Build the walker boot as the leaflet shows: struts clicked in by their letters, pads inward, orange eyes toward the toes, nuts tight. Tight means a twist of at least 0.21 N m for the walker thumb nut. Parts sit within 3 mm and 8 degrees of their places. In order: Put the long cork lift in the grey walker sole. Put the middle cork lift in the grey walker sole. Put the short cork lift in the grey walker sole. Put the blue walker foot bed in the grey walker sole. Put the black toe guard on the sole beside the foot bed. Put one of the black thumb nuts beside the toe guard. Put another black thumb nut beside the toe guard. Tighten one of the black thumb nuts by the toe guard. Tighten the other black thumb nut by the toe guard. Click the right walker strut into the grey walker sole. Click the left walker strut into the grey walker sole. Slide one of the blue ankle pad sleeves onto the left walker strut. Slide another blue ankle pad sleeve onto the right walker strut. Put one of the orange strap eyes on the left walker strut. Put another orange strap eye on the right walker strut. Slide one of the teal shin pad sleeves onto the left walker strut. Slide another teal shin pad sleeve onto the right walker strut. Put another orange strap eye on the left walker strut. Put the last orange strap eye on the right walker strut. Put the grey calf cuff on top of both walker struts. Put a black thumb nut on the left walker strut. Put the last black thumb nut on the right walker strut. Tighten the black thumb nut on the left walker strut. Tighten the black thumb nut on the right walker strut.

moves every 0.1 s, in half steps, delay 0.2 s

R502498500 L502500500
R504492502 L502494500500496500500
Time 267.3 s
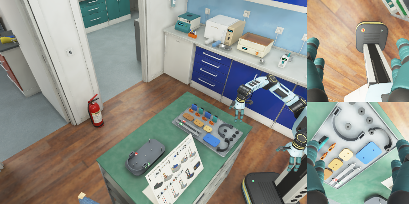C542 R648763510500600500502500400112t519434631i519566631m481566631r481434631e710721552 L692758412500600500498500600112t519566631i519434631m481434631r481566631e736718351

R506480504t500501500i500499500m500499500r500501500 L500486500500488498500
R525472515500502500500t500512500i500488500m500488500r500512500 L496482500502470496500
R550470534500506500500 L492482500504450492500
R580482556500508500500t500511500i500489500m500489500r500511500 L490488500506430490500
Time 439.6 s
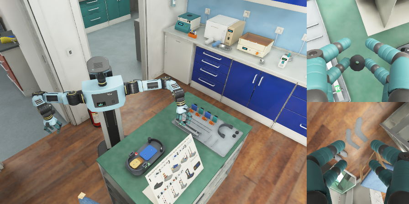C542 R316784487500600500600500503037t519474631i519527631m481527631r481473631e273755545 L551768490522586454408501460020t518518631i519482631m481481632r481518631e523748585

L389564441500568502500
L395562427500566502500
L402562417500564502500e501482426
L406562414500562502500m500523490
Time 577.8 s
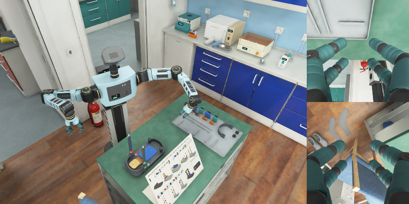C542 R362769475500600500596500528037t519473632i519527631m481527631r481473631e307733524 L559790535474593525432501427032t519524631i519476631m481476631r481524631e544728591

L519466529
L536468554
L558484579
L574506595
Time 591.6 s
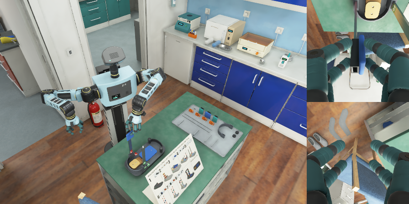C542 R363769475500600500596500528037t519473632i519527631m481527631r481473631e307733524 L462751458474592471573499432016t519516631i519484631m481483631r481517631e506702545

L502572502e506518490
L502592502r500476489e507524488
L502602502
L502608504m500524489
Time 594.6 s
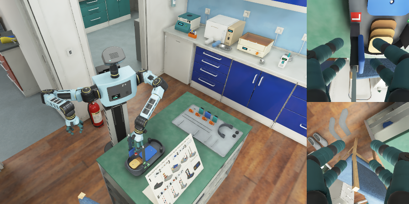C542 R363769474500600500596500528037t519473632i519527631m481527631r481473631e307733524 L464795459474592471573499432042t519529631i519471631m481471631r481529631e511716540

L571412563500488500500t500496500i500504500m500504500r500497500
L587438570502478500500t500493499i500511498m500511498r500489498
L604470579502470502500t500500501i500499501m500499501r500502501
L616496585502464502500r500502501
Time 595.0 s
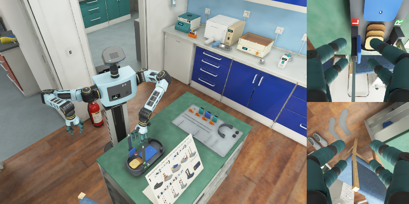C542 R363769475500600500596500528037t519473632i519527631m481527631r481473631e307733524 L472784467475592470575498434032t519525631i519476631m481476631r481523630e517709549

L622508588502462502500i500495501m500495501e565494605
L622512590502462500500e569522607
L622514590502462500500e575548616
L622516588502460500500e571570615
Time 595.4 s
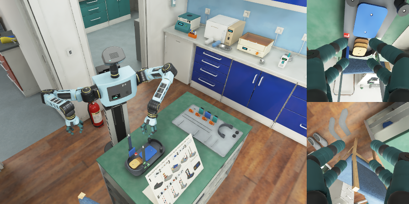C542 R363769475500600500596500528037t519473632i519527631m481527631r481473631e307733524 L492780481481592465587499451032t519524631i519476631m481476631r481524631e531705570

L624516588500460500500e560580621
L624516588502460500500e547582620
L624516588502460498500e531576620
L624516588502460498500
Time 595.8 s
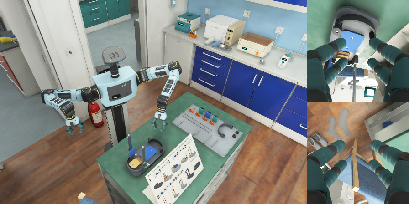C542 R363769475500600500596500528037t519473632i519527631m481527631r481473631e307733524 L509782493487592462595500469033t519524632i519475631m481475631r481525631e539713585

L624516588502460498500
L622516588500460498500
L622516588500460500500
L624516588500460500500
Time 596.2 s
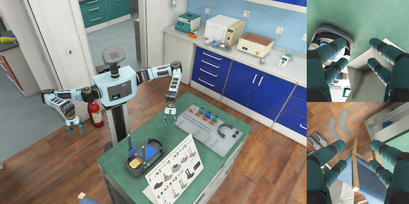C542 R363769475500600500596500528037t519473632i519527631m481527631r481473631e307733524 L529785507496592460600500490033t519524632i519475631m481475631r481525631e543725604

L624516588502460500500
L624516588502460498500
L622516588502460498500
L622516588502460498500
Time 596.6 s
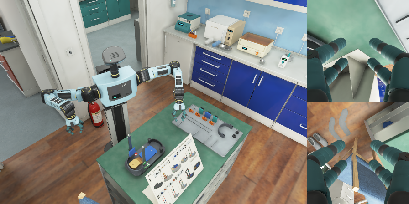C542 R363769475500600500596500528037t519473632i519527631m481527631r481473631e307733524 L552787523505591460599501515033t519524632i519475631m481475631r481525631e539736622

L622514588502460498500
L622514588502460498500
L622514590502460498500
L624514588500460498500
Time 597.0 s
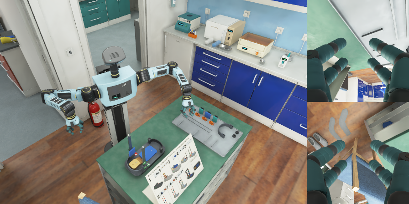C542 R363769475500600500596500528037t519473632i519527631m481527631r481473631e307733524 L572790536514591462593501536033t519524632i519475631m481475631r481525631e536740629

L622516588500460498500
L622516588500460498500
L620518588500460498500
L610528579500462498500
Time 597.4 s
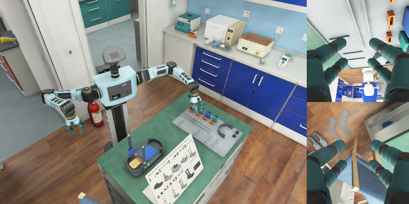C542 R363769475500600500596500528037t519473632i519527631m481527631r481473631e307733524 L589792549521591465585501553033t519524632i519475631m481475631r481525631e535741631

L595542568502468498500
L566546547502478498500
L537544530502486498500
L515528513
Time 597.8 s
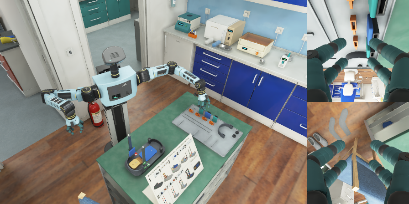C542 R363769475500600500596500528037t519473632i519527631m481527631r481473631e307733524 L610797563528591471571501570033t519524632i519475631m481475631r481525631e537740628

hold
L500504504
hold
hold
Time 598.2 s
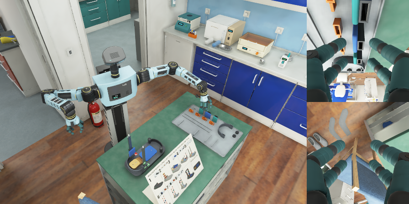C542 R363769475500600500596500528037t519473632i519527631m481527631r481473631e307733524 L613802565530591472568500573033t519524632i519475631m481475631r481525631e537740627

hold
hold
L496498498
hold
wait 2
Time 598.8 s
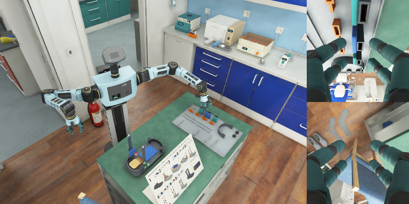C542 R363769475500600500596500528037t519473632i519527631m481527631r481473631e307733524 L613802565530591473568500573033t519524632i519475631m481475631r481525631e537740627

hold
L500506502500502500500
L502514502
L504528502500504500500
L504538502
L502546502
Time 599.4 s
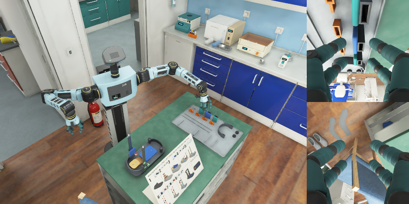C542 R363769475500600500596500528037t519473632i519527631m481527631r481473631e307733524 L613804565530591472568500573033t519524632i519475631m481475631r481525631e538740626

L500548502
L498542500
L498532502
L498518502
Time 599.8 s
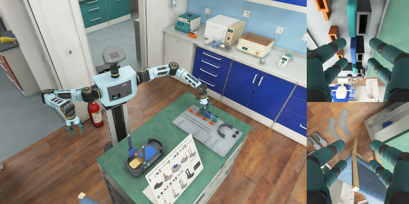C542 R363769475500600500596500528037t519473632i519527631m481527631r481473631e307733524 L614811565529591472569500572033t519524632i519475631m481475631r481525631e539739624

hold
hold
L498500502t500494500i500505500m500505500r500494500
hold
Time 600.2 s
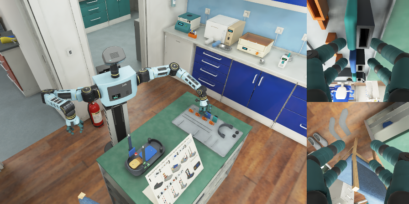C542 R363769475500600500596500528037t519473632i519527631m481527631r481473631e307733524 L614815565529591472569500572033t519524632i519475631m481475631r481525631e539740623

Lt500494500i500505500m500505500
Lt500496500i500505500m500505500r500495500
Lt500497499i500503499m500503499r500496499
Lt500493498i500509497m500510497r500490497
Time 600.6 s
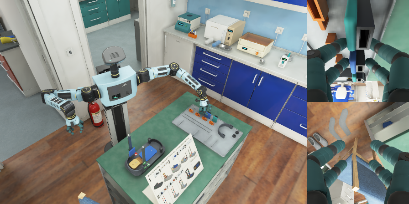C542 R363769475500600500596500528037t519473632i519527631m481527631r481473631e307733524 L614815565529591472569500572024t519519632i519479631m481479631r481520631e539740623

L498496502t500490496i500514495m500515495r500485494
L498486502t500492497i500512496m500514495
L498472502t500504501i500497502m500502500r500499500
L498446500m500503501
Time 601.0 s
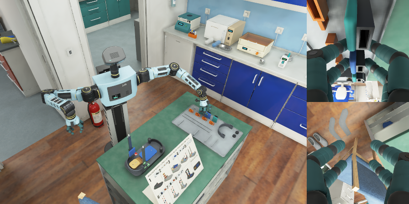C542 R363769475500600500596500528037t519473632i519527631m481527631r481473631e307733524 L614815565529591472569500572005t519510629i519489628m481482631r481517631e539740623

L498420500
L498390502t500503501m500504500
L498372502m500505499r500497500
L498360502
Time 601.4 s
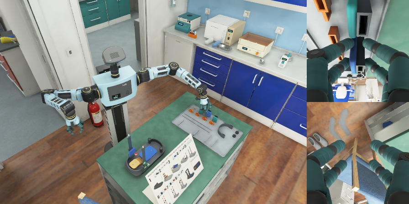C542 R363769475500600500596500528037t519473632i519527631m481527631r481473631e307733524 L614806565529591472569500572014t519516631i519485631m481481632r481519632e538739626

L498356500m500505498r500496499
L498356500m500505498r500495499
L498356502m500506498r500494498
L498356502
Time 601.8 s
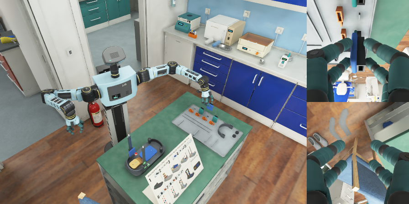C542 R363769475500600500596500528037t519473632i519527631m481527631r481473631e307733524 L614784565529591472569500572016t519516631i519484631m481482632r481519632e537738627

L498354500m500506498r500493498
L498354500
L498356500500500500500
L496362500m500507497r500492497e510444452
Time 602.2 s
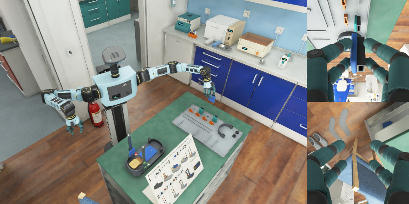C542 R363769475500600500596500528037t519473632i519527631m481527631r481473631e307733524 L614760565529591472569500572016t519516631i519484631m481482632r481519632e539733622

L496376500
L496400500r500491497
L498430502
L498460502m500508497
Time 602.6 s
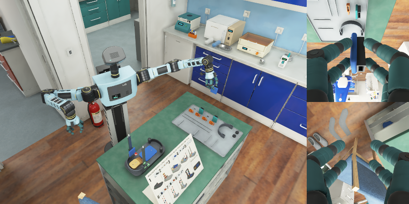C542 R363769475500600500596500528037t519473632i519527631m481527631r481473631e307732524 L614741565529591471569501572016t519516631i519484631m481482631r481518632e541727617

Lr500491497
Lm500509497
Lr500490497
hold
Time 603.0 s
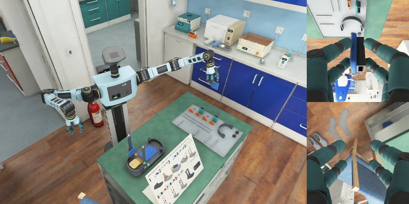C542 R363769475500600500596500528037t519473632i519527631m481527631r481473631e307732524 L613732565529591472569500572016t519516631i519484631m481482631r481518631e541722612

hold
Lm500510497
Lr500489496 B500500497
B500500494
Lm500511497 B500500491
Lr500489496 B501499490
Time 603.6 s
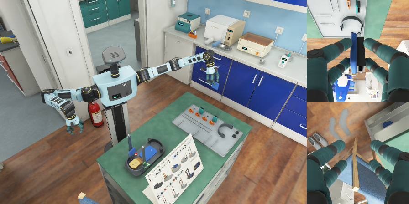C542 R363769475500600500596500527037t519473632i519527631m481527631r481473631e307732524 L614732564529591472570500572016t519516631i519484631m481482631r481518631e541722611

B501499487
Lr500488496 B501500485
Lm500512496 B500500484
B500499483
